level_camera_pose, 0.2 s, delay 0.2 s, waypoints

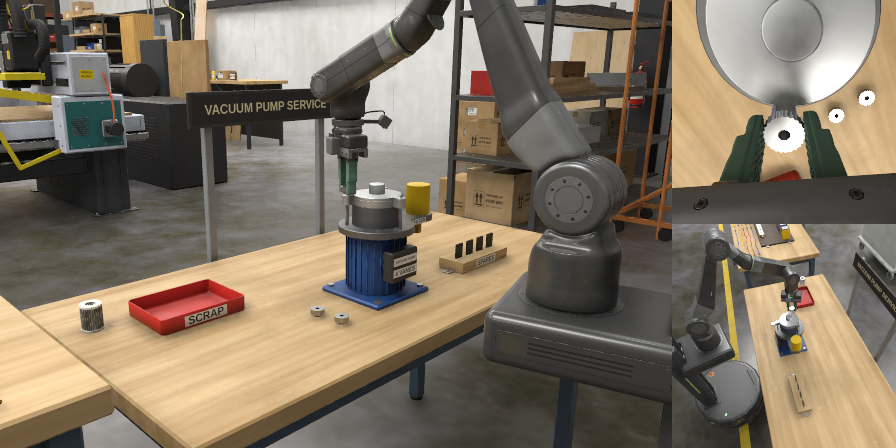R 26 263 1341, 0 100 0, 39 0 -92, 29. Base. Camera 514, 0 25 97, 100 0 0
R506566585500600500539500408029 B500500500

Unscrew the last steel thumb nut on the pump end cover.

R506566585500600500590500456019
